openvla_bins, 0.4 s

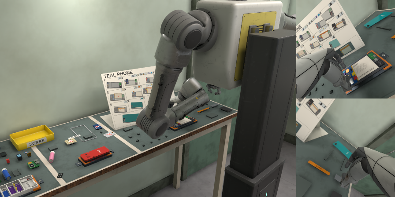R 396 -31 1719, -2 93 37, -63 -30 72, 8, tips 17 33 123, 18 68 124, 7 47 80, -11 44 71. L 146 99 1499, -2 93 37, 63 30 -72, 14, tips 16 -29 122, 18 -73 124, 6 -47 80, -11 -43 71. Base. Camera 697, 2 -93 -37

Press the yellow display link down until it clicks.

128 128 128 128 128 128 21 128 128 128 128 128 128 128 128 128 128 128 128 125 131 129 123 129 124 35 128 128 128 128 128 128 128 128 128 128 128 128 128 128 128
